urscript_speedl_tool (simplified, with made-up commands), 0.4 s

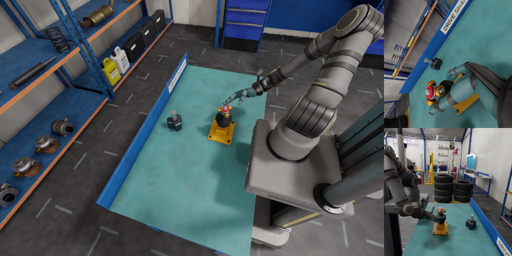R 161 586 563, -68 11 -72, -52 63 58, 81, tips 13 -8 104, 18 86 105, 3 87 105. Base. Camera 747, -3 81 59, 100 4 0

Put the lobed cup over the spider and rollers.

speedl(in_tool([0.141, 0.059, 0.060, 0.16, -0.46, -0.45]), a=5)
rq_move(0)
set_thumb([0.000, 0.000, 0.000])
set_index([0.000, 0.000, 0.000])
set_middle([0.000, 0.000, 0.000])
set_base([0.000, 0.000, 0.000])
